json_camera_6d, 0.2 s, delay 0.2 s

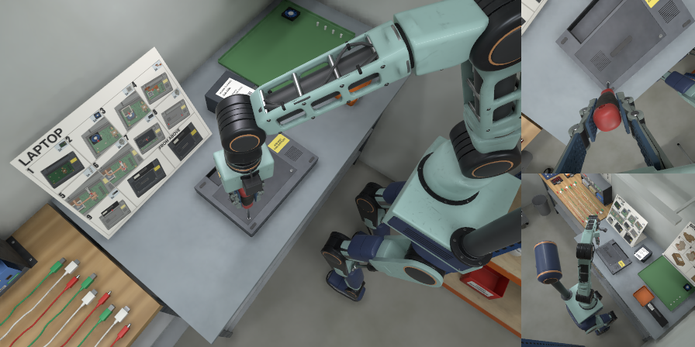R -30 52 748, 0 44 90, 92 -34 17, 31. Base. Camera 884, 0 -45 -89
{"arm": {"position": [-0.030, 0.052, 0.748], "rotation": [-0.384, -0.829, 0.407, 0.923, -0.344, 0.171], "gripper": 0.031}, "base": [0.000, 0.000, 0.000]}

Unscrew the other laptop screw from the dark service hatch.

{"arm": {"position": [-0.030, 0.050, 0.750], "rotation": [-0.971, -0.212, 0.107, 0.238, -0.873, 0.427], "gripper": 0.000}, "base": [0.000, 0.000, 0.000]}
